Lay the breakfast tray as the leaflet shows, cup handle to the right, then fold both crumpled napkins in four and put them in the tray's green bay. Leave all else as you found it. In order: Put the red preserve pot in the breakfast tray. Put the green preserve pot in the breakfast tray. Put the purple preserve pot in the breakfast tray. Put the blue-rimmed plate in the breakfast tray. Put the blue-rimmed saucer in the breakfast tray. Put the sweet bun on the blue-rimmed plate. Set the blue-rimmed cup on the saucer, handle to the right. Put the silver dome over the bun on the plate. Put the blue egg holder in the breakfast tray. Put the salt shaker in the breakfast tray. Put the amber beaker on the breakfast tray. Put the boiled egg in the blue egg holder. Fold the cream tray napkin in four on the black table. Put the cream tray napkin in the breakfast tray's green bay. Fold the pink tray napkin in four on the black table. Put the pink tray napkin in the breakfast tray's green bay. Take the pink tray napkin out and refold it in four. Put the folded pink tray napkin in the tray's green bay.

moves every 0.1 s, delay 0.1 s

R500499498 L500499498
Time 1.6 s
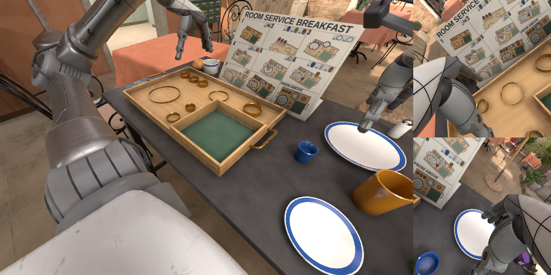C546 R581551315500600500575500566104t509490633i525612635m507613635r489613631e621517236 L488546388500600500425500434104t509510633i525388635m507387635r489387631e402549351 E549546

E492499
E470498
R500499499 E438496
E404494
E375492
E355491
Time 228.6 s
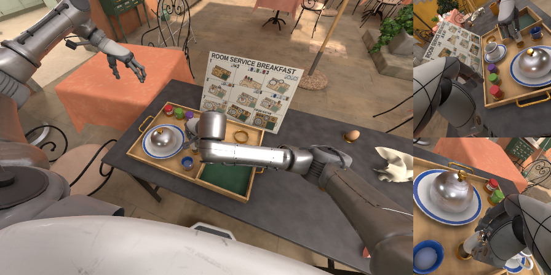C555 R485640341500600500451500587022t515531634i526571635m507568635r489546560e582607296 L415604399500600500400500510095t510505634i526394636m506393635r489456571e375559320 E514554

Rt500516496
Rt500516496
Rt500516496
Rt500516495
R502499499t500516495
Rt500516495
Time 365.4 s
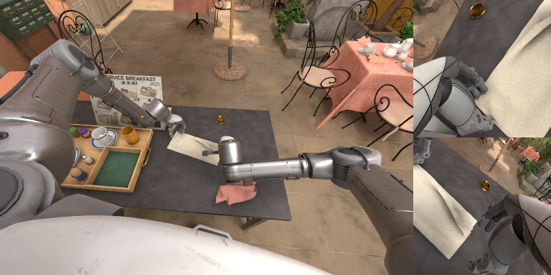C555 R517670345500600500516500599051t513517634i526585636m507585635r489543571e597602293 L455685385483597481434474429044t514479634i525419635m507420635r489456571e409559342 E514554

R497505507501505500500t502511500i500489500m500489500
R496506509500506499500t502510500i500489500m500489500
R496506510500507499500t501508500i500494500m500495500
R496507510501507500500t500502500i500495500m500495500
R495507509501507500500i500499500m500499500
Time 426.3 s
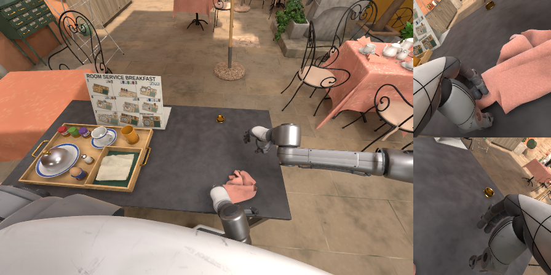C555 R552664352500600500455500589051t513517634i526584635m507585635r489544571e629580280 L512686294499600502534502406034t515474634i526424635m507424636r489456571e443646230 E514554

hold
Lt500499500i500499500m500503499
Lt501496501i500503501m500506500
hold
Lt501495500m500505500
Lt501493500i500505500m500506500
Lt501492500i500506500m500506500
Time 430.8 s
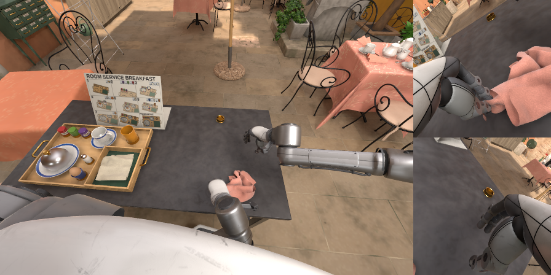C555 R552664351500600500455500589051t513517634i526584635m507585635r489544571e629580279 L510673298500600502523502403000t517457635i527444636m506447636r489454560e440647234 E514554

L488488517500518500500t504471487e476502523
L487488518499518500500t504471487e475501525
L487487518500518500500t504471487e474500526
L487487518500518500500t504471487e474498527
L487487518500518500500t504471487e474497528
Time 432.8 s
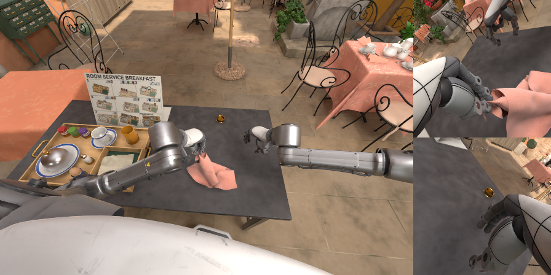C555 R552664351500600500455501589051t513517634i526584635m507585635r489544571e629580279 L487643334500600500432500426000t517457635i527444636m506447636r489454560e395629286 E514554

L491485511500503500500t504471487e492489514
L494488508t504471487
L496492504500501500500t504471487
L498496501t504471487
Lt504471487
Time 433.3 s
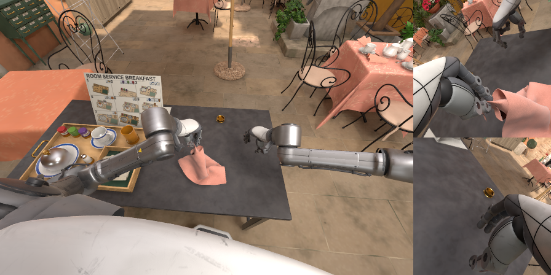C555 R552664351500600500455501589051t513517634i526584635m507585635r489544571e629580279 L484638338500600500430500429000t517457635i527444636m506447636r489454560e393625290 E514554

Lt504471487
Lt504471487
Lt504471487
Lt504471487
L501500499t504471487
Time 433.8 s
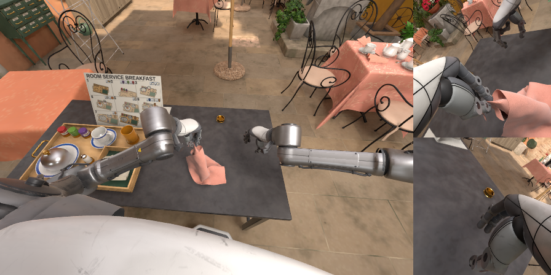C555 R552664351500600500455501589051t513517634i526584635m507585635r489544571e629580279 L484638338500600500430500429000t517457635i527444636m506447636r489454560e393625290 E514554

Lt504471487
Lt504471487
Lt504471487
L500499498t504471487
Lt504471487
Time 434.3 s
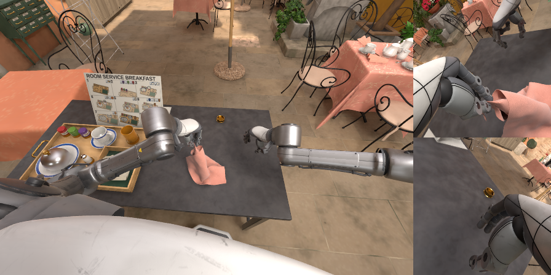C555 R552664351500600500455501589051t513517634i526584635m507585635r489544571e629580279 L484638338500600500430500428000t517457635i527444636m506447636r489454560e393625290 E514554

Lt504471487
Lt504471487
Lt504471487
Lt504471487
Lt504471487
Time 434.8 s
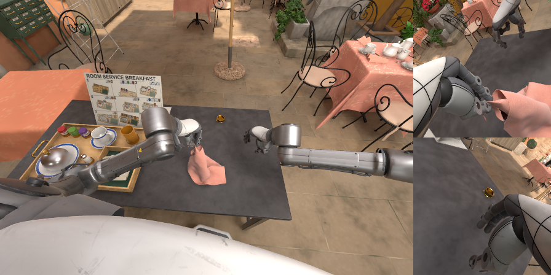C555 R552664351500600500455501589051t513517634i526584635m507585635r489544571e629580279 L484638338500600500430500428000t517457635i527444636m506447636r489454560e393625290 E514554

Lt504471487
Lt504471487
Lt504471487
Lt504471487
Lt504471487
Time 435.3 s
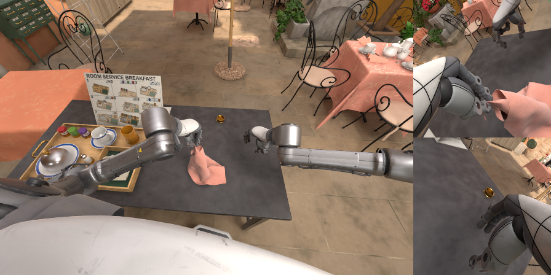C555 R552664351500600500455501589051t513517634i526584635m507585635r489544571e629580279 L484638338500600500430500428000t517457635i527444636m506447636r489454560e393625290 E514554

Lt504471487
Lt504471487
L500499499t504471487
L500497500t504471487
L499494502t504471487
L497489504500501500500t504471487
L496484506t504471487
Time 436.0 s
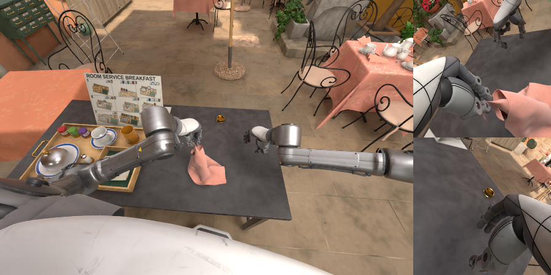C555 R552664351500600500455501589051t513517634i526584635m507585635r489544571e629580279 L484637339500600500430500429000t517457635i527444636m506447636r489454560e393624292 E514554

L495480508500502500500t504471487
L494477510500502500500t504471487
L494475511500503500500t504471487
L493475511t504471487
L493475511500502500500t504471487
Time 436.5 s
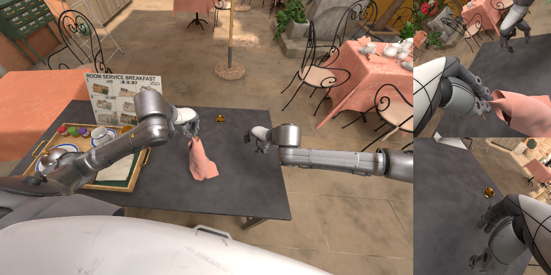C555 R552664351500600500455501589051t513517634i526584635m507585635r489544571e629580279 L482626344500600500427500431000t517457635i527444636m506447636r489454560e390617300 E514554

L494475510500502500500t504471487
L494475510500502500500t504471487
L494475511500502500500t504471487
L494475511500502500500t504471487
L494475511500502500500t504471487
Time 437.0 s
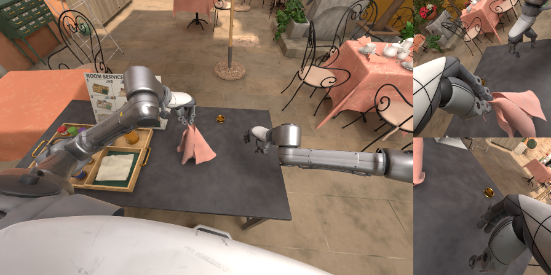C555 R552664351500600500455501589051t513517634i526584635m507585635r489544571e629580279 L478614350500600500425500434000t517457635i527444636m506447636r489454560e388608308 E514554

L494475510500502500500t504471487
L494475510500502500500t504471487
L494474511500502500500t503471487
L493475511500502500500t503471487
L494475510500502500500t504471487
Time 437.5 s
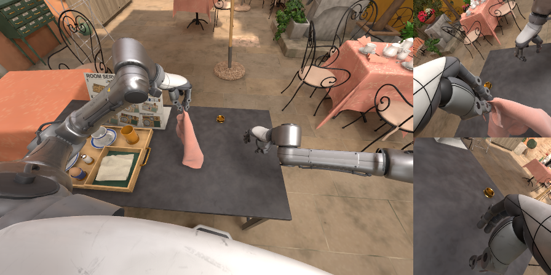C555 R552664351500600500455501589051t513517634i526584635m507585635r489544571e629580279 L475601356500600500423500437000t517457635i527444636m506447636r489454560e387598315 E514554

L494475510501502500500t504471487
L495477509501502500500t504471487
L495480508500502500500t503471487
L496485506t503471487e503493507
L497489504500501499500t503471487
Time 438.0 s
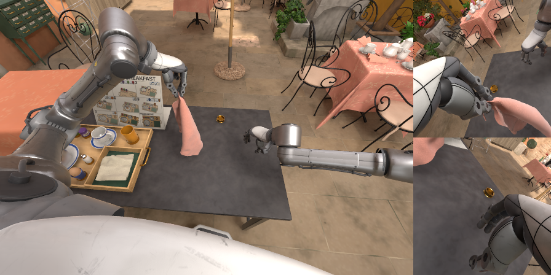C555 R552664351500600500455501589051t513517634i526584635m507585635r489544571e629580279 L472590362500600500420500440000t517457635i527444636m506447636r489454560e386591319 E514554

L499494501t503471487
Lt503471487
Lt503471487
Lt503471487
Lt503471487
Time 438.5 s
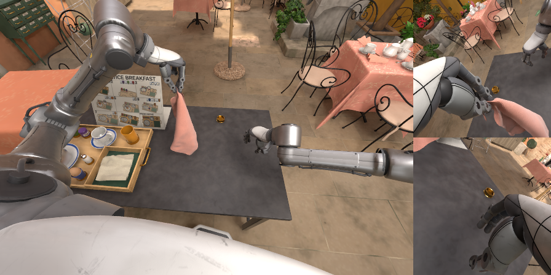C555 R552664351500600500455501589051t513517634i526584635m507585635r489544571e629580279 L472588362501600500420500440000t517457635i527444636m506447636r489454560e386591320 E514554

Lt503471487
Lt503471487
Lt503471487
Lt503471487
Lt503471487
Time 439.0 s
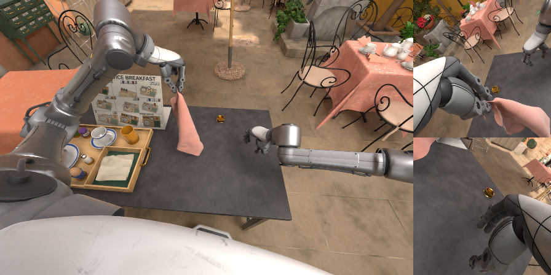C555 R552664351500600500455501589051t513517634i526584635m507585635r489544571e629580279 L472588362500600500420500440000t517457635i527444636m506447636r489454560e386591320 E514554

Lt503471487
Lt503471487
Lt504471487
Lt504471487
Lt503471487
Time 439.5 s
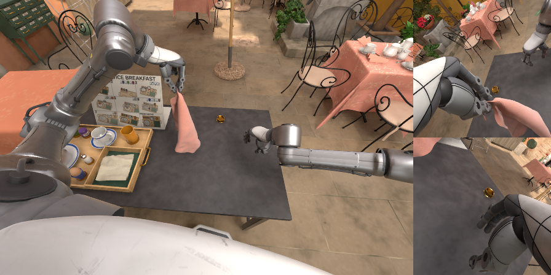C555 R552664351500600500455501589051t513517634i526584635m507585635r489544571e629580279 L472588362500600500420500440000t517457635i527444636m506447636r489454560e386591320 E514554

Lt503471487
Lt503471487
Lt503471487
Lt503471487
Lt503471487
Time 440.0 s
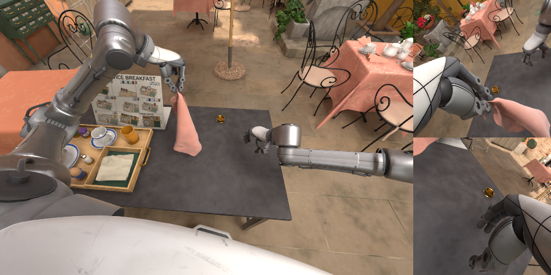C555 R552664351500600500455501589051t513517634i526584635m507585635r489544571e629580279 L472588362500600500420500440000t517457635i527444636m506447636r489454560e386591320 E514554

Lt503471487
Lt504471487
Lt504471487
Lt503471487
Lt503471487
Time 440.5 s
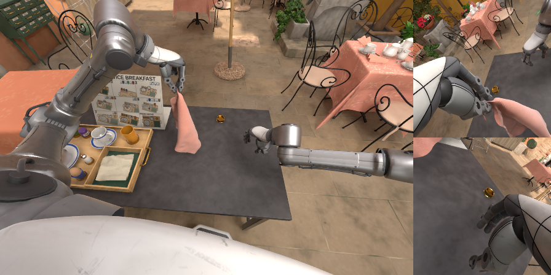C555 R552664351500600500455501589051t513517634i526584635m507585635r489544571e629580279 L472588362500600500420500440000t517457635i527444636m506447636r489454560e386591320 E514554

Lt503471487
Lt503471487
Lt504471487
Lt504471487
Lt503471487
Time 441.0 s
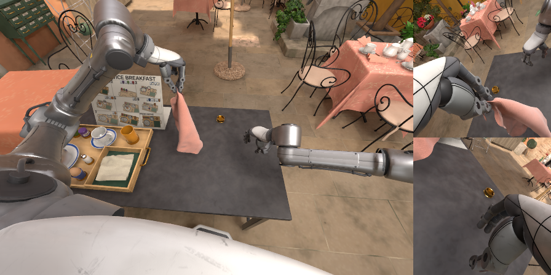C555 R552664351500600500455501589051t513517634i526584635m507585635r489544571e629580279 L472588362500600500420500440000t517457635i527444636m506447636r489454560e386591320 E514554

Lt503471487
Lt503471487
Lt504471487
Lt504471487
Lt503471487
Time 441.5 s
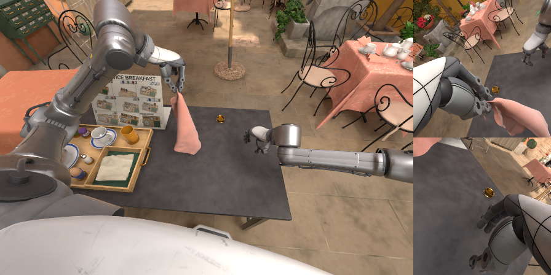C555 R552664351500600500455501589051t513517634i526584635m507585635r489544571e629580279 L472588362500600500420500440000t517457635i527444636m506447636r489454560e386591320 E514554

Lt503471487
Lt503471487
Lt503471487
Lt503471487
Lt504471487
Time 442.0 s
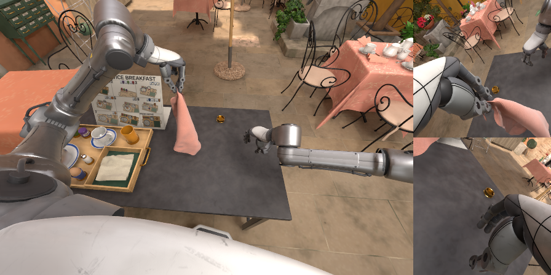C555 R552664351500600500455501589051t513517634i526584635m507585635r489544571e629580279 L472588362500600500420500440000t517457635i527444636m506447636r489454560e386591320 E514554

Lt504471487
Lt503471487
Lt503471487
Lt503471487
Lt503471487
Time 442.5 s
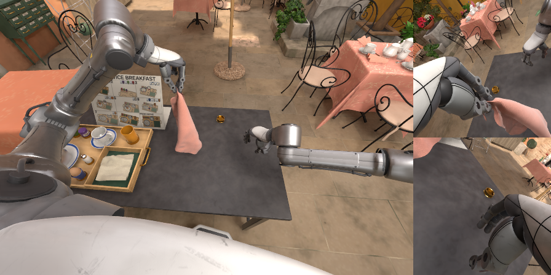C555 R552664351500600500455501589051t513517634i526584635m507585635r489544571e629580279 L472588362500600500420500440000t517457635i527444636m506447636r489454560e386591320 E514554

Lt504471487
Lt504471487
Lt503471487
Lt503471487
Lt503471487
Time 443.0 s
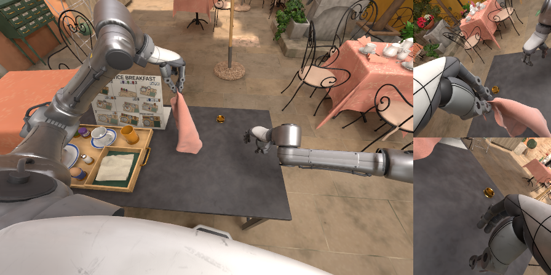C555 R552664351500600500455501589051t513517634i526584635m507585635r489544571e629580279 L472588362500600500420500440000t517457635i527444636m506447636r489454560e386591320 E514554

Lt504471487
Lt504471487
Lt503471487
Lt503471487
Lt503471487
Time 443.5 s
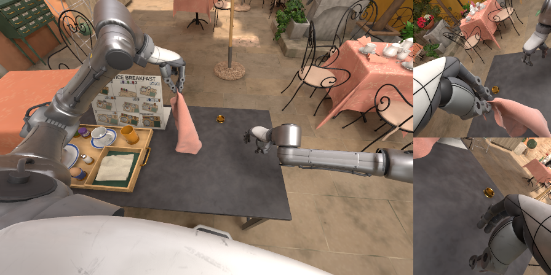C555 R552664351500600500455501589051t513517634i526584635m507585635r489544571e629580279 L472588362500600500420500440000t517457635i527444636m506447636r489454560e386591320 E514554

Lt503471487
Lt504471487
Lt504471487
Lt503471487
Lt503471487
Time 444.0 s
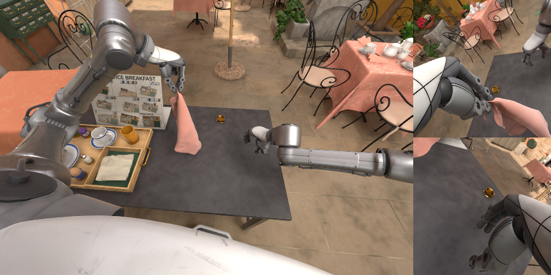C555 R552664351500600500455501589051t513517634i526584635m507585635r489544571e629580279 L472588362500600500420500440000t517457635i527444636m506447636r489454560e386591320 E514554

Lt503471487
Lt503471487
Lt504471487
Lt504471487
Lt503471487
Rt500498500i500502500m500502500 L501499499t503471487
R499499499501501501500 L501499500500499501500t503471487
R498498499501502501500 L501499501500497501500t504471487
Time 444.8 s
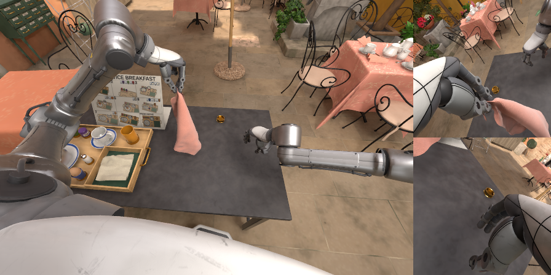C555 R552664351500600500455500589054t513516634i526586635m507586635r489544571e629580278 L472588363500600500420500440000t517457635i527444636m506447636r489454560e387590320 E514554

R497498499501503502500 L502499502500496500500t504471487
R496498499502504503500 L502499503500495500500t503471487
R496498499503505503500 L503500504500494500500t503471487
R495498498503506503500 L503499505501493500500t503471487
R494497499503507504500 L504499506501492500500t503471487
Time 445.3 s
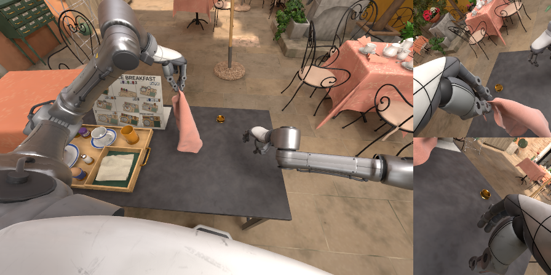C555 R550663351495600504463495593055t513515634i526586635m507587635r489544571e629585275 L473589366500600500428500431000t517457635i527444636m506447636r489454560e389590321 E514554

R493497499503508505500 L505500507500491500500t503471487
R493497500504509505500 L505500509500489500500t503471487
R492497499505509506500 L505500510500489500500t503471487
R491497499505509506500 L505499509500489500500t503471488
R491496499505509506500 L506500508500488501500t503471488
